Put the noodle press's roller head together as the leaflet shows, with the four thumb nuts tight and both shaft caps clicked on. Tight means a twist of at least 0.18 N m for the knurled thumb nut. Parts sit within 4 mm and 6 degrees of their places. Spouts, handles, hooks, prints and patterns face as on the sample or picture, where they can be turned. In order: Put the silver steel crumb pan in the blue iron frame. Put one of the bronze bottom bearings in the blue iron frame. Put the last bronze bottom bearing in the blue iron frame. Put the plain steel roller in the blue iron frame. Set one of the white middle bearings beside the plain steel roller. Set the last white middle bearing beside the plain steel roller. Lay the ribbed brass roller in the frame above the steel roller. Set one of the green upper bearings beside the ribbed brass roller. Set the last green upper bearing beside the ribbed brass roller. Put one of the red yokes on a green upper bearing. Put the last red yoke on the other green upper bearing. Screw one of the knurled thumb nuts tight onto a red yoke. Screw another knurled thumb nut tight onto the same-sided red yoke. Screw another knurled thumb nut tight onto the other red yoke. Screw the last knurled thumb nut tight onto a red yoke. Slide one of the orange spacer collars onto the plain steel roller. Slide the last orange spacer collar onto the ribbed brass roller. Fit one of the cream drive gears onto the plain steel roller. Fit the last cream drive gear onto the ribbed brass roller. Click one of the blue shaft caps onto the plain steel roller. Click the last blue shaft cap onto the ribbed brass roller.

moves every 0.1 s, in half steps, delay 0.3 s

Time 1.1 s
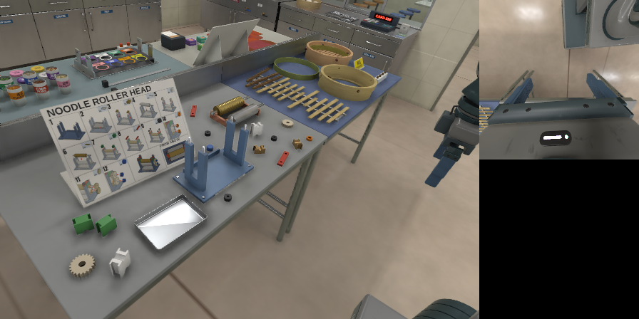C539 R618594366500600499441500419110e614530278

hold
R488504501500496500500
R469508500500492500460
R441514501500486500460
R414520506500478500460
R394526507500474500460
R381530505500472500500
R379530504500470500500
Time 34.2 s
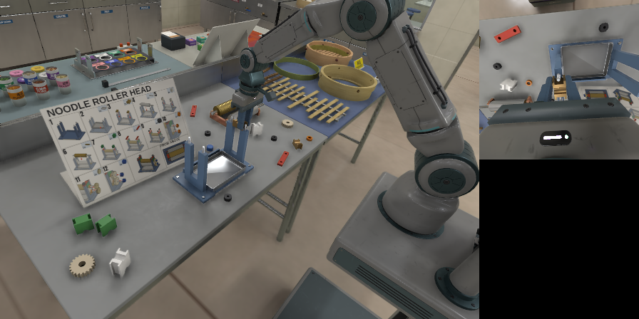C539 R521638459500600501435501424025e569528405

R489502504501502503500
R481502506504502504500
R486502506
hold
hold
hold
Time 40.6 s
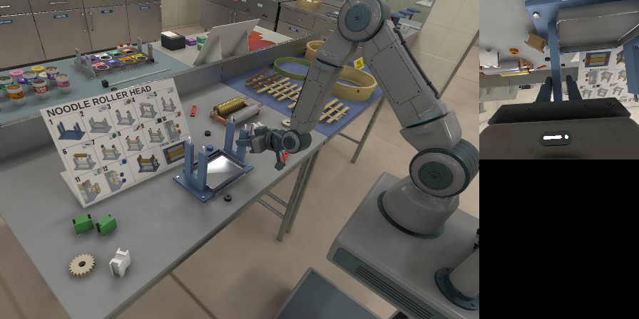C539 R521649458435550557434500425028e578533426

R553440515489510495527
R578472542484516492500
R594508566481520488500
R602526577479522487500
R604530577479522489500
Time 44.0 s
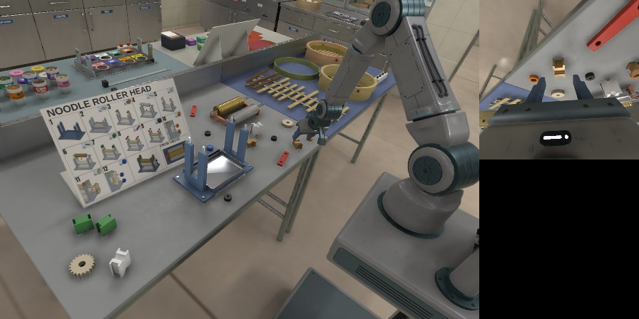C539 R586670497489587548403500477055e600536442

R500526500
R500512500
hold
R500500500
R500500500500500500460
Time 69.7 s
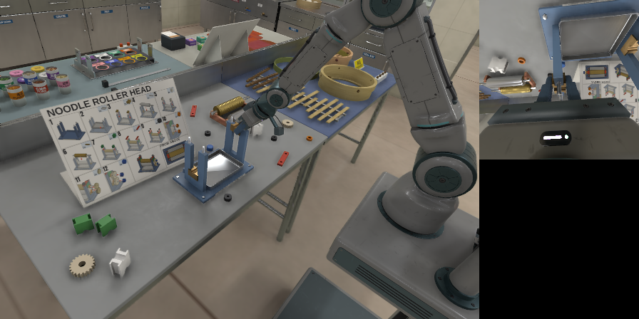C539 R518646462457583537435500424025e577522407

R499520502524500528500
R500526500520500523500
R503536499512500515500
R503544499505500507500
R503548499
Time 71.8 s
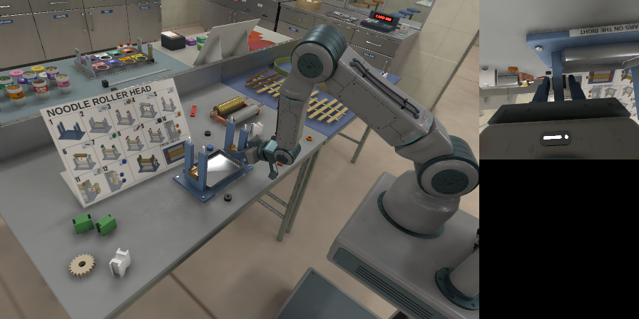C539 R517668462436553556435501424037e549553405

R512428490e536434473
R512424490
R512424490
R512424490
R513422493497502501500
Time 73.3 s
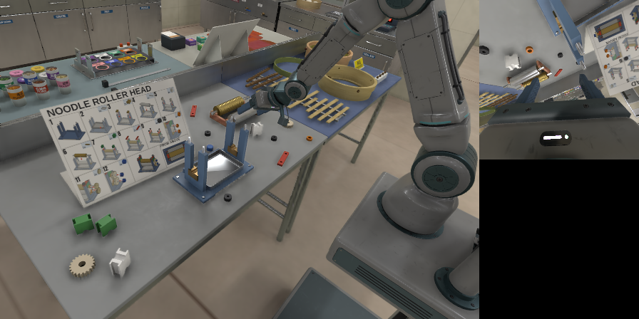C539 R525634477450574544417473452080e587518411

R564522582457548492500
R582526577457554487500
R594530570457558483500
R600536564460558482500
R584552547465556480500
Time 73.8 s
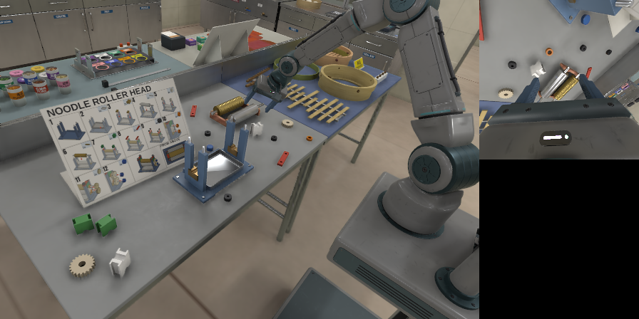C539 R535639498468590529405468498080e603529437

R561566531472552479500
R531564514480540481500
R512548504489526486500
R505526498495512493500
R501508498499504497500
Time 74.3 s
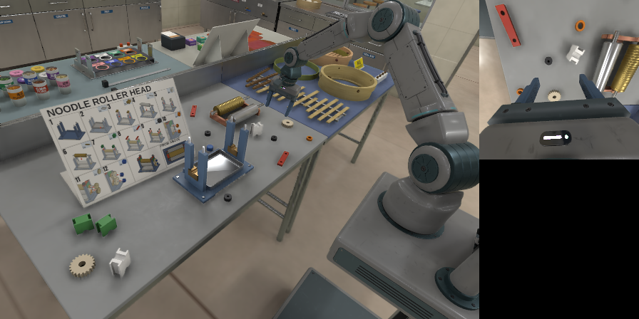C539 R558651513494600505417492555080e603544449

hold
hold
R502500501
R502500501 B506500501
B518500500
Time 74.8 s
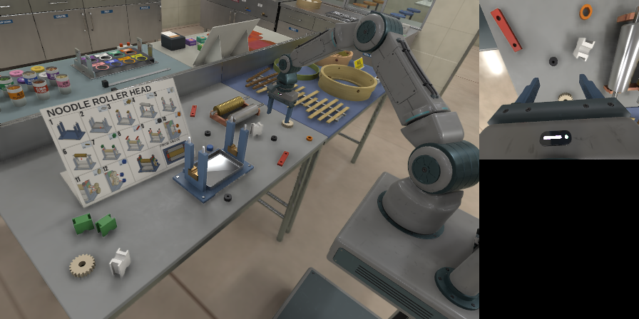C539 R560658513501600500424501565080e598550452

B533500500
B546500500
B554500500
B558500499
B557500499
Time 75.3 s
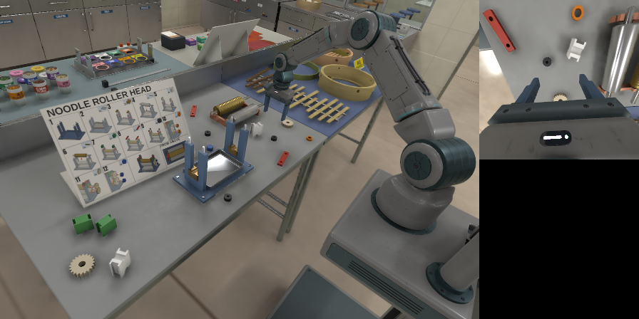C539 R555658518501600500424500565080e593550456

B551500499
B541500499
B529500499
B514500500
hold
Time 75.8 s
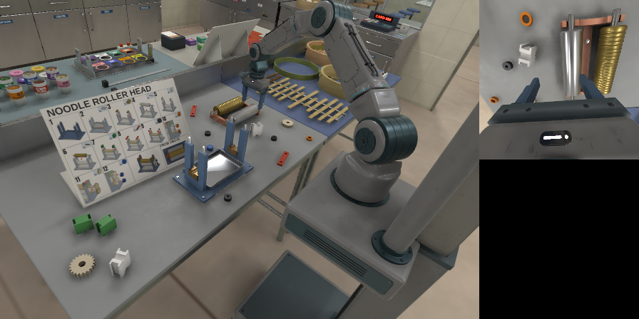C539 R531658537501600500424501565080e570550476

hold
hold
hold
hold
hold
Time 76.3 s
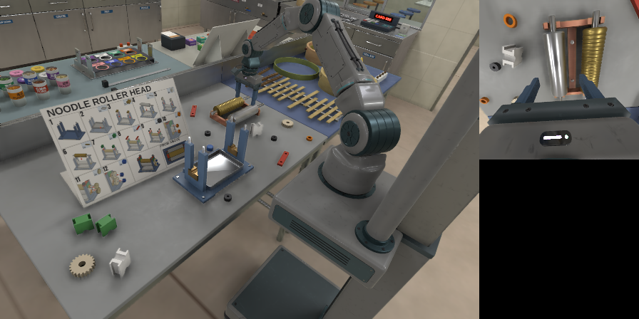C539 R526658542501600500424501565080e564550481

R503500495
R505502491
R505508494
R503512499
R500510500
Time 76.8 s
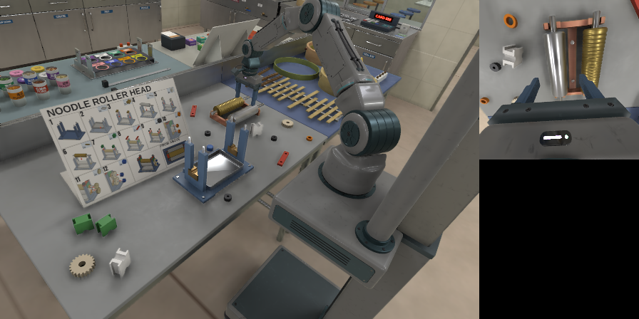C539 R526658541501600500424501565080e564549480

hold
hold
hold
hold
hold
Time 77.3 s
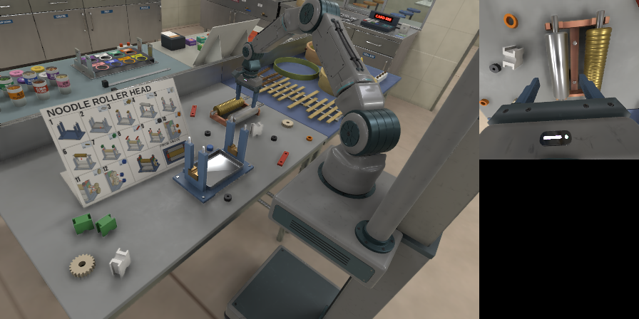C539 R526660541501600500424501565080e564550480

hold
R500512500
R498526499
R498542499497500501500
R498552499
R500556500500500500500
R498554499
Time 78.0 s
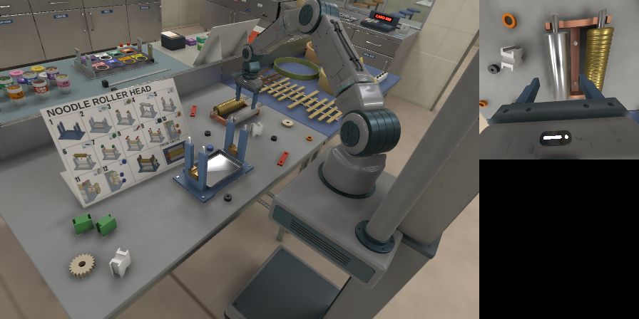C539 R526663541501600500424501565080e564551481

R498542499
R502526501
R503512499
hold
hold
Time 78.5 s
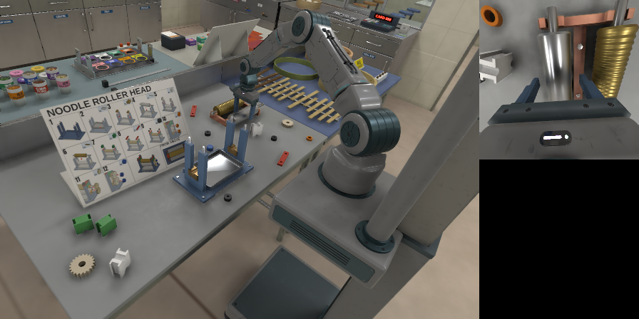C539 R526676541501600499424501565080e561560485

R500500500500500500460
R500500500500500500460
R500500500500500500460
hold
R500500500500500500460
R500500500500500500460
R500500500500500500490
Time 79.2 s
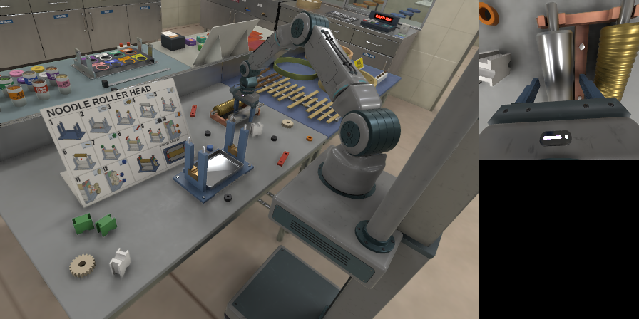C539 R526678541501600499424501565056e561561485

R500500500500500500490
R500500500500500500490
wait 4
R500486500
R500470500
R499448502
R502432501
R502414501e517452484
R500404500
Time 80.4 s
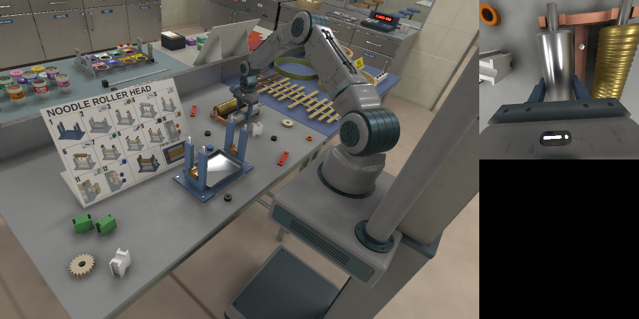C539 R526676541501600499424501565049e561560484

R499396497
R496394494
R495394484
R493398470
R488412449
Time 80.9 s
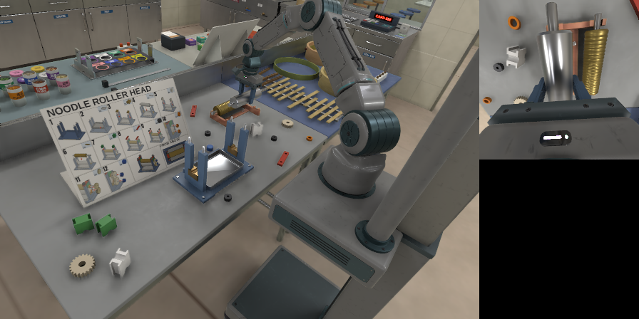C539 R526651541500600499424501565049e566544477

R482426430
R478444415e507442445
R477458408
R477472403
R475478400
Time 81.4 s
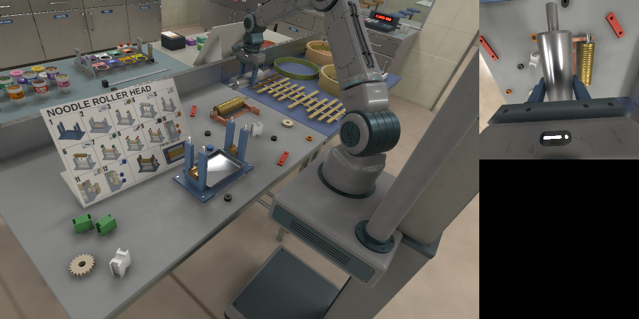C539 R523630530500600499424501565049e567530466

R475484400
R476488401
R476490401
R475492400
R475494398
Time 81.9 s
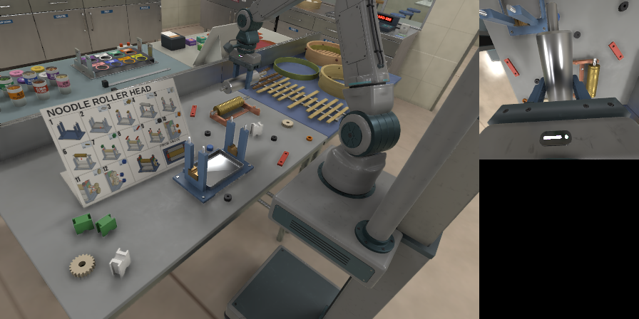C539 R516623504501600499424501565049e567517450

R477496399
R476498401
R476500401e497488467
R476502401e496492469
R477508403
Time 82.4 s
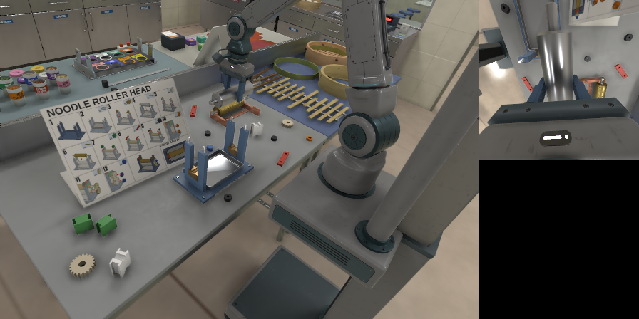C539 R508623474500600500425501566049e566510434

R479524413
R482540428
R491552460
R498554486
R501542498
